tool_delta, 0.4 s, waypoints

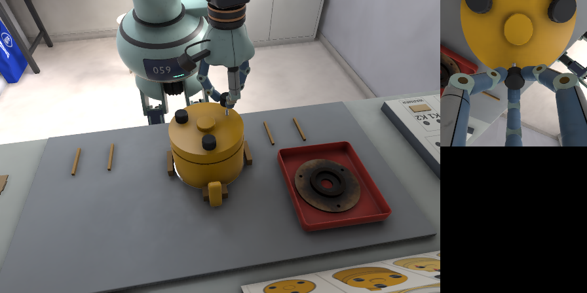R 6 346 446, 0 100 -1, -25 1 97, 20, tips 0 -17 146, 17 9 146, -15 9 146. Base. Camera 518, -2 74 67, 100 2 0

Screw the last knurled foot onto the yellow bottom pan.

R500498508500500500484t500507497i493496497m508495496 B500500500
